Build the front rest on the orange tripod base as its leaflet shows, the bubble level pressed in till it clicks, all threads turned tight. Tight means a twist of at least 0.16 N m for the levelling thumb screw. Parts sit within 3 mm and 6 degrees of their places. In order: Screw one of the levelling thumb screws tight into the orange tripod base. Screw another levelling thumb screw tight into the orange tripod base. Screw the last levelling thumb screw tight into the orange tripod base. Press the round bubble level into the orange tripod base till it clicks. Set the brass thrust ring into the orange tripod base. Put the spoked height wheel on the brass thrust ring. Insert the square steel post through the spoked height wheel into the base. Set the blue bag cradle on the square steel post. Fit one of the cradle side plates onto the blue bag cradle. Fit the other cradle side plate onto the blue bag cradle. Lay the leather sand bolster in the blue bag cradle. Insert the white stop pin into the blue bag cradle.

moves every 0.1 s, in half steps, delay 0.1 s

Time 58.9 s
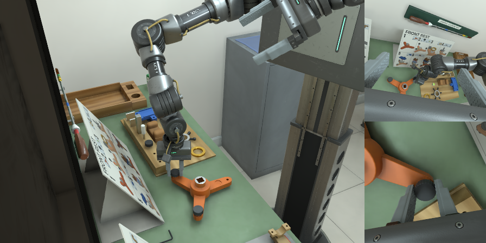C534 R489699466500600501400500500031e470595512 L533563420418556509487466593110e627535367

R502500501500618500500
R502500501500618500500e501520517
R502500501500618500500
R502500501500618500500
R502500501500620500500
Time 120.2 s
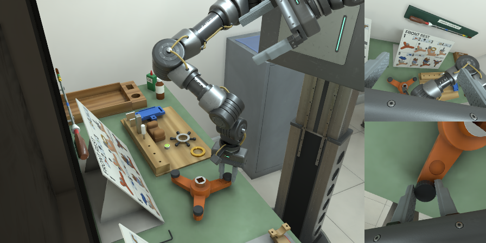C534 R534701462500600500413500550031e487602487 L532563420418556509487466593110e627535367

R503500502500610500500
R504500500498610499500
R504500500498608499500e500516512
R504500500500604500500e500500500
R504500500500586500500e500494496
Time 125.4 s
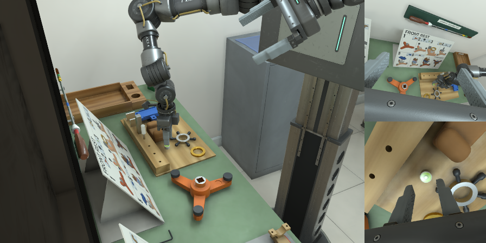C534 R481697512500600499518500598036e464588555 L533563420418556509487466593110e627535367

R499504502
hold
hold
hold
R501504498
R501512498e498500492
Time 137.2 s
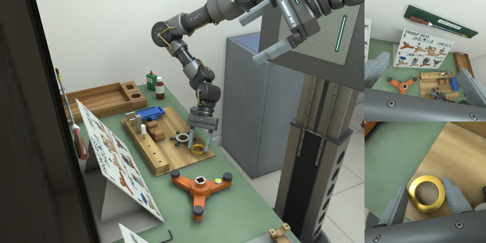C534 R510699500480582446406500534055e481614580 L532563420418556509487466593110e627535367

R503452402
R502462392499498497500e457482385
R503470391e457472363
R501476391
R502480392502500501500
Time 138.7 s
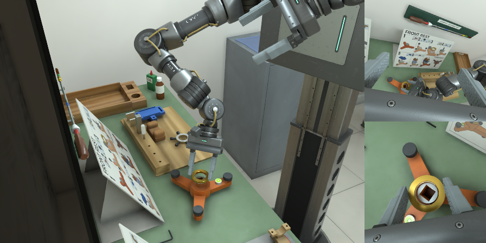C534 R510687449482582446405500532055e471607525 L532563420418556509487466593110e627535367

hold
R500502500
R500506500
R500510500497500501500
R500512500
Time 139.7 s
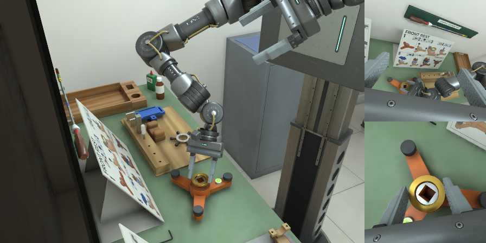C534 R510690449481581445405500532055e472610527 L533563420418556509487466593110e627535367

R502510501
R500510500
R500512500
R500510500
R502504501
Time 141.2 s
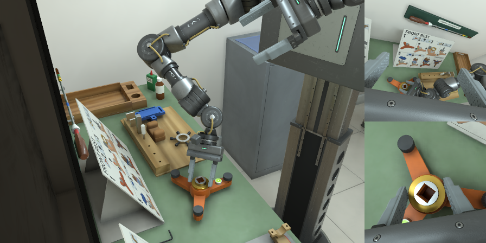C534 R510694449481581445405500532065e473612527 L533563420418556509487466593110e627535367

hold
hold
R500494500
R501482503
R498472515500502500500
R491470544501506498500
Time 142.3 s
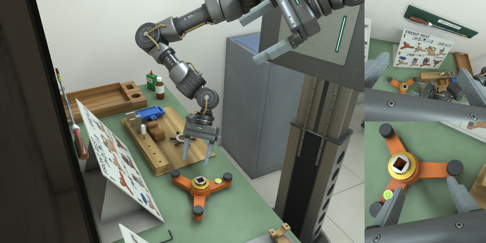C534 R506687471478582447408501539068e469608547 L532563420418556509487466593110e627535367

R479506610500510500500e527500629
R479508607499510502500
R478510609499510502500
R476512608500512500500
R477516606500512500500
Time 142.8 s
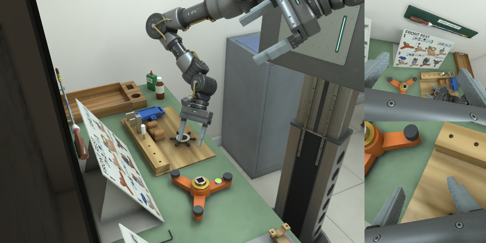C534 R502689496474582449411500546068e477607579 L533563420418556509487466593110e627535367

R479520603500510500500
R481524597500508500500
R484524580500508500500
R490524553
R494520527
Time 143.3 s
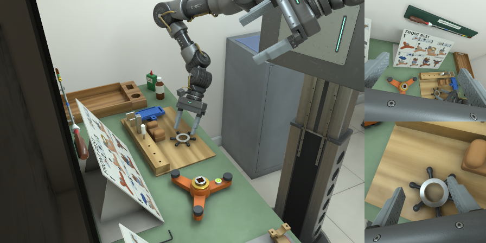C534 R497694523470582451416501554068e483600596 L533563420418556509487466593110e627535367

R498510511
R501504503
hold
hold
R498506496
R496514491
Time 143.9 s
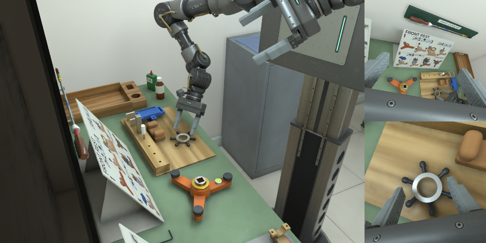C534 R496696525469582452416501554068e484600597 L533563420418556509487466593110e627535367

R494526487501500503500e493522477
R493534488
R495532492
R499522497
R500510500
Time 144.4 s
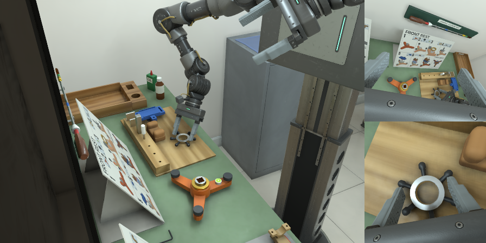C534 R495703523468582452416500554068e483605592 L532563420418556509487466593110e627535367

R500504500
hold
R500500500500500500477
hold
hold
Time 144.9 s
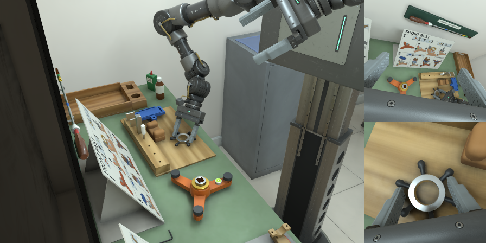C534 R495704523468582452416500555068e483606592 L533563420418556509487466593110e627535367

hold
hold
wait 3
R501488498
R503474492
R506458468
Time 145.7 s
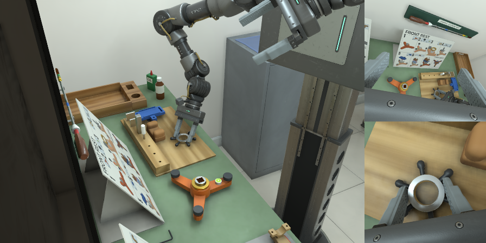C534 R495704523468582452416500554055e483605592 L532563420418556509487466593110e627535367

R513450442
R519452418500502500500
R521458404
R522466398500502500500
R522472398e477534414
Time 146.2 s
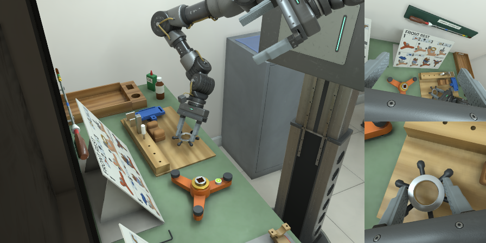C534 R498693507468582452417500555055e480607586 L533563420418556509487466593110e627535367

R523474394498502499500
R523478396
R522484414500502500500
R516490434e466474386
R513492449e468458375
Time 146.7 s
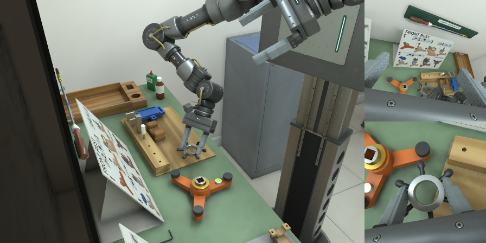C534 R503687484467582452417500556055e474613561 L532563420418556509487466593110e627535367

R512492451e476458359
R512496451501502498500e498470351
R511498445e515480350
R510498440503504499500e525494371
R513500432e534504391
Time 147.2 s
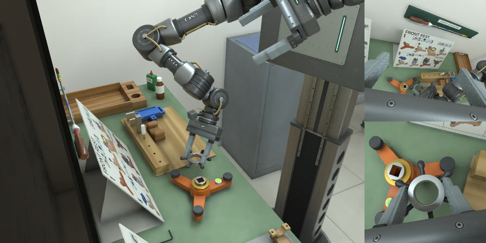C534 R506685467467581452418501557055e469605527 L532563420418556509487466593110e627535367

R516502423
R515506431500502500500
R511508453
R507508478
R504504493
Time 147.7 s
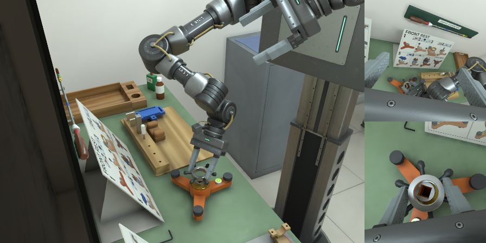C534 R509685451466582453419500559055e477606506 L533563420418556509487466593110e627535367

hold
hold
hold
hold
R500500500
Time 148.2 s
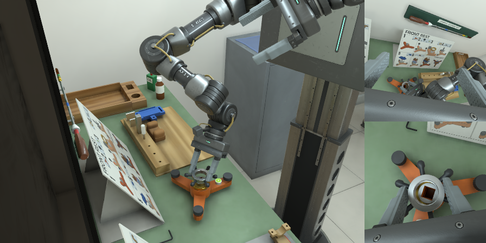C534 R510686449466582453419500559055e477606506 L533563420418556509487466593110e627535367

R499504502
R498508503
R499510502
R500510500
R502510501
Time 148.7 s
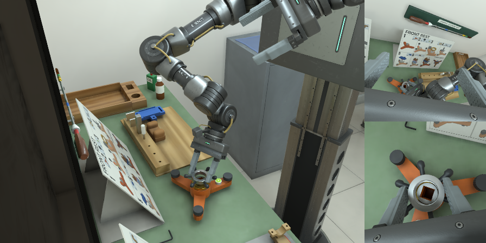C534 R509688449466582453419500559055e477607507 L533563420418556509487466593110e627535367

R502510501
R500510500
R499508502
R501508503
R502508501
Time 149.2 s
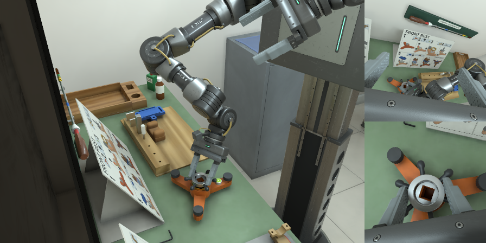C534 R509691449466582453419500559055e477608508 L533563420418556509487466593110e627535367

hold
R500502500
hold
R500500500500502500500
hold
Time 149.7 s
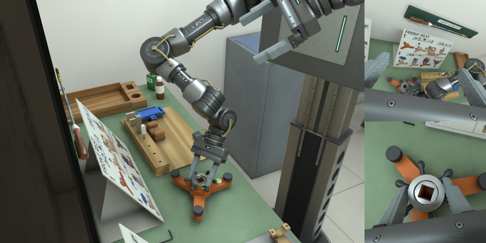C534 R509692450466582453419500559055e477608508 L533563420418556509487466593110e627535367

hold
hold
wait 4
R500500500500500500513
hold
hold
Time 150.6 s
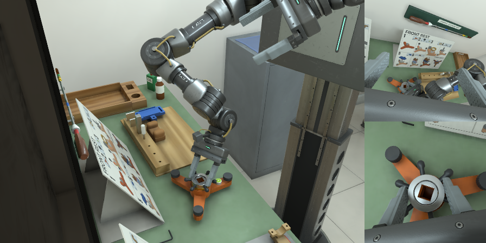C534 R509692450465582454419499559055e477609508 L533563420418556509487466593110e627535367

hold
R500500500
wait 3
R500492500
R500480500
R492464512500502500500
R475448536500506500500e483474508
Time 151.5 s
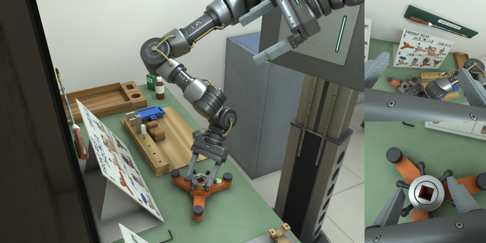C534 R509690450466582454419500559068e477608508 L533563420418556509487466593110e627535367

R454444561500510500500e468442513
R438452582500514500500e460420522
R429464592499516502468e457430553
R426472597499518502500
R427476600500518500500
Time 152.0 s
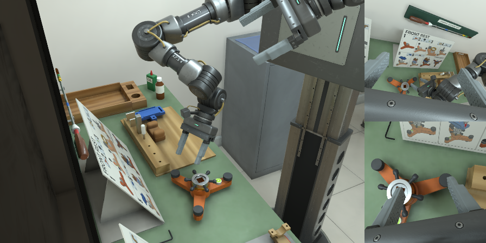C534 R498678465462581456425500566068e469595514 L533563420418556509487466593110e627535367

R427478600500518500500
R429480600500516500500
R430484598500516500500
R428484599499516502500
R429484597499516502500
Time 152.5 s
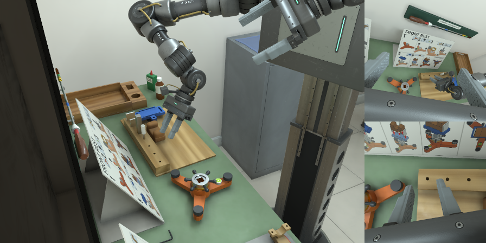C534 R480673491455581463436500577036e465590558 L532563420418556509487466593110e627535367

R428484599499516502500e547456646
R429488597499516502500e548452618
R428492594499516502500e549460605
R434498588499516502500e546470584
R443502578500514500500e535472560
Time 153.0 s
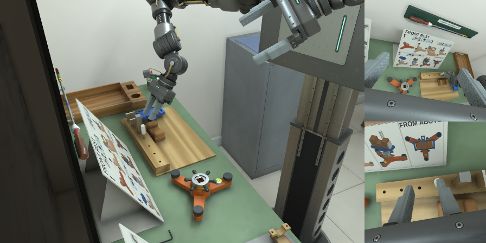C534 R462670516449581469448500585036e477581594 L533563420418556509487466593110e627535367

R461508553500510500500
R479508529
R494506510
hold
R500500500
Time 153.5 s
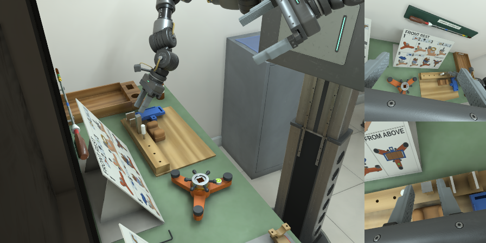C534 R453671529447581473454500589036e483577603 L533563420418556509487466593110e627535367

hold
hold
R497504498
R493510496
R491522492
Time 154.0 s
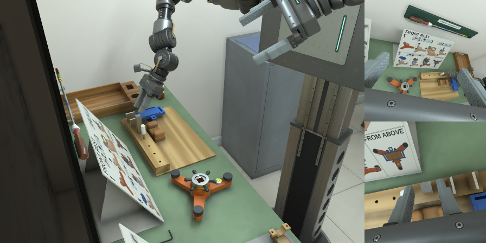C534 R452672529447581473454500589036e482577602 L533563420418556509487466593110e627535367

R489532491
R490540494
R497542498
R500534500
R502522501
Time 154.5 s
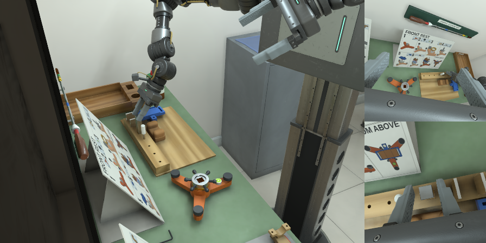C534 R450681527447581473454500589036e480582598 L532563420418556509487466593110e627535367

R500510500
hold
hold
R500498500500500500473
hold
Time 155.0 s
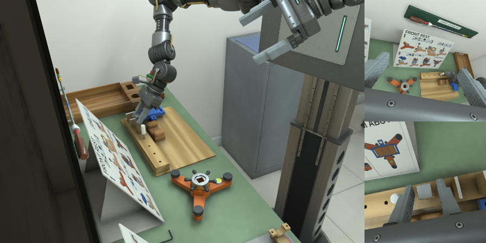C534 R450683527447581473454500589036e479583597 L533563420418556509487466593110e627535367

hold
hold
hold
R501500498
hold
hold
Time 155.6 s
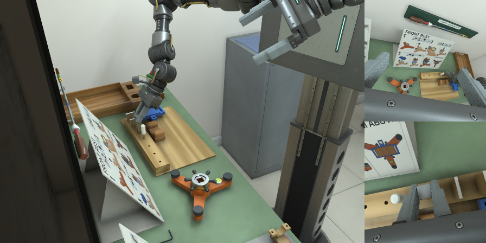C534 R450683527447581474454499589020e479583597 L533563420418556509487466593110e627535367

hold
R500482500
R501460498
R502428497
R508404491499496502500
R520394477499488502500
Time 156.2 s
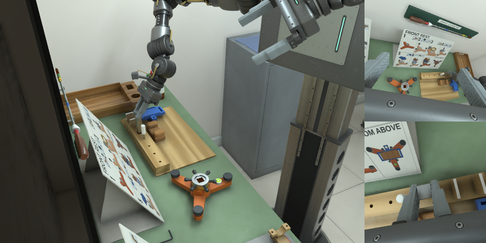C534 R450676527447581473454500589020e480580599 L532563420418556509487466593110e627535367

R529396462500480500500
R540412445500470500500
R548430433500464500500
R553454427500462500500
R556470427500460500500
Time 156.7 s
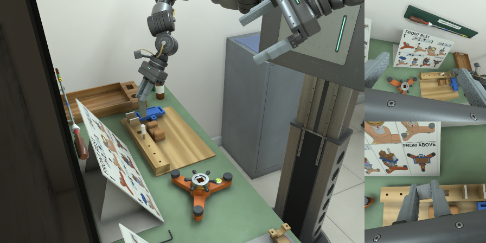C534 R457654518452581465440500580020e482574602 L533563420418556509487466593110e627535367

R558482428500460500500
R557490430500460500500e471504456
R556496427497460501500
R557502430497460501500
R559510431500462500500
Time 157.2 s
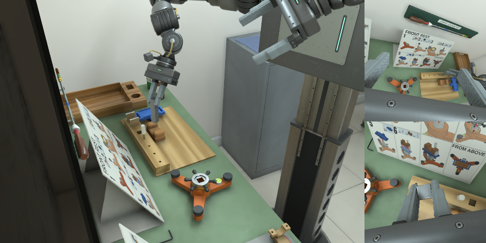C534 R472648498469580449414500552020e475576591 L533563420418556509487466593110e627535367

R559512431500462500500
R557514432500460500500
R556516434500460500500
R557520432500462500500e477518428
R557524432500462500500
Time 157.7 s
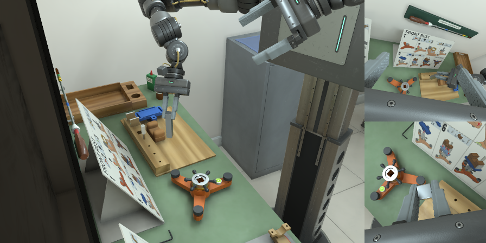C534 R486652480488581442402499519020e468582576 L532563420418556509487466593110e627535367

R557526432498460499500
R556528434498460499500
R557532437500462500500
R557534437500462500500
R553538439500464500500
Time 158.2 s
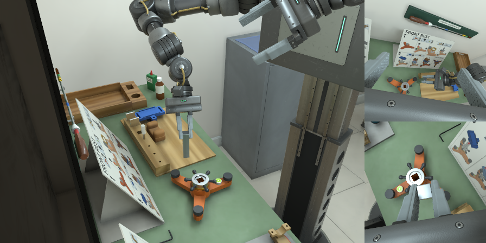C534 R501660462509580441401500484020e464589556 L532563420418556509487466593110e627535367

R547538445500468500500
R536532462500476500500e507522445
R521522478500484500500e504512467
R510510492e502504485
R503502499e500500496
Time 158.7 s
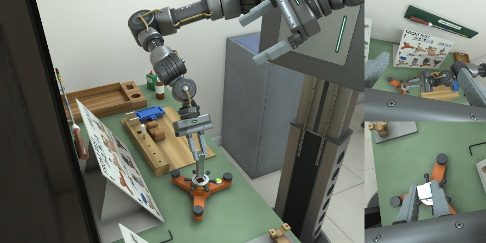C534 R511669450524581446408500460020e465596540 L532563420418556509487466593110e627535367

Re499498502
hold
hold
hold
R500500500
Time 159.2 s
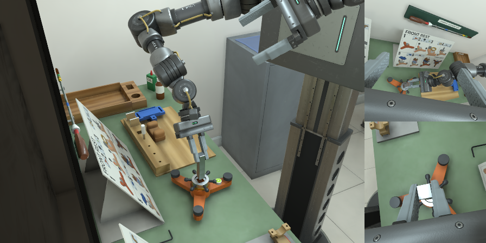C534 R511669449524581446409500459020e465596539 L532563420418556509487466593110e627535367

R500506500
R502510501
R502510501
R502510501
R499510502
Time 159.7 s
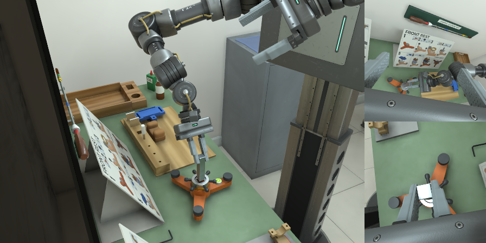C534 R512671449524581446409500459020e465597539 L532563420418556509487466593110e627535367

R499510502
R500510500
R502510501
R502510501
R502510501
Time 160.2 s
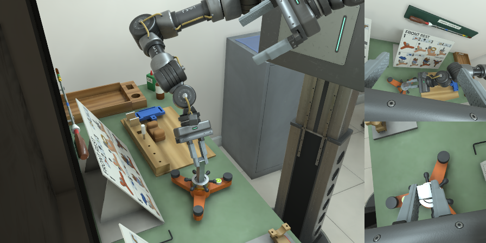C534 R511674449524581446409500459020e466599539 L532563420418556509487466593110e627535367

R502512501
R502510501
R502510501
R502510501
R502510501
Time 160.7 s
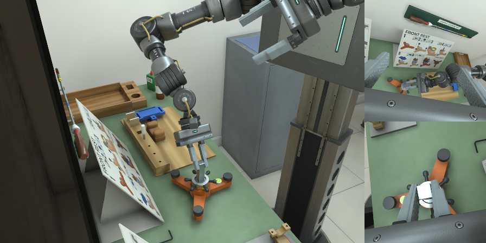C534 R511678449524581446409500459020e467601539 L532563420418556509487466593110e627535367

R502510501
R502510501
R502510501
R502510501
R502510501
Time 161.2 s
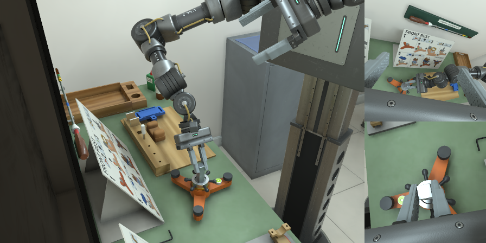C534 R511680449524581446409500459020e467603539 L532563420418556509487466593110e627535367

R502510501
R502510501
R502510501
R502508501
hold
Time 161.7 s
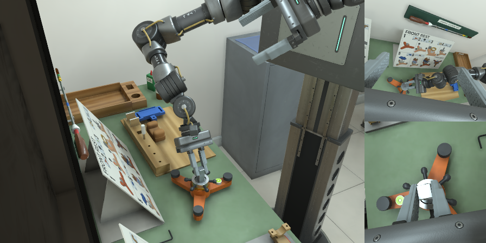C534 R511684449524581446409500459020e468605539 L532563420418556509487466593110e627535367

hold
R502500501500500500516
hold
hold
hold
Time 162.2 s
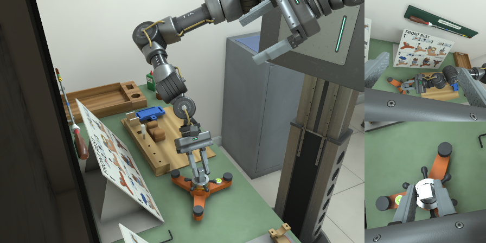C534 R512684449524581446409499459028e468605539 L532563420418556509487466593110e627535367

hold
R498498499
R498496499
R500486500
R500472504
R489460524503500502500
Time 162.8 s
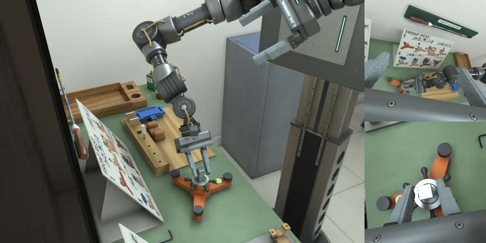C534 R512683449524581446409500459036e468605539 L533563420418556509487466593110e627535367

R479456548508500503500
R466470576511498505500e484450551
R456490598515498507500
R450502608517498506500
R449506610519498507500
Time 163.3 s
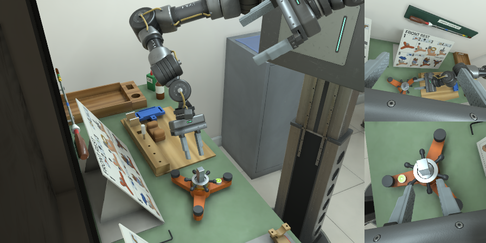C534 R505676464521585452409499459036e465595550 L533563420418556509487466593110e627535367

R449508610518496509500
R452508609518496509500
R452510609516498508500
R451512611516498508500
R451514611518498509500e516470567
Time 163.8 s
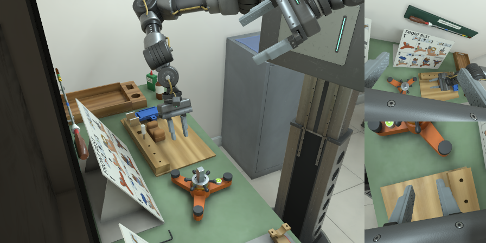C534 R493677492516593466410499457036e467587570 L533563420418556509487466593110e627535367

R450514608518498509500
R447514609518498509500
R450516608518498509500
R452518609518498509500
R453520607516498508500
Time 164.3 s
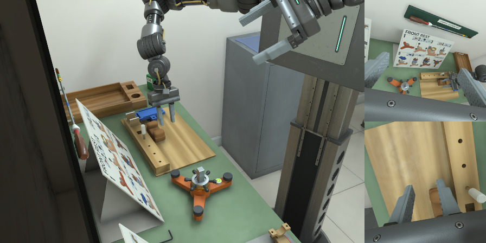C534 R480681521509598481411499455036e473581587 L533563420418556509487466593110e627535367

R450522608516498508500
R449524605516498508500
R454530599516500508500
R460534586513500509500
R473532561510498506500
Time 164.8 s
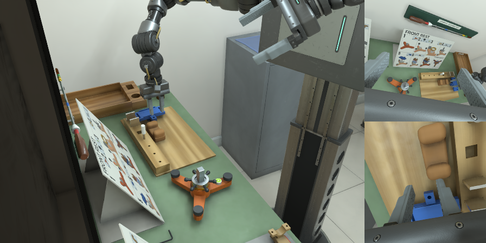C534 R468687548503600495411500454036e479579597 L533563420418556509487466593110e627535367

R485526535507498504500
R494516513
hold
hold
R501498498
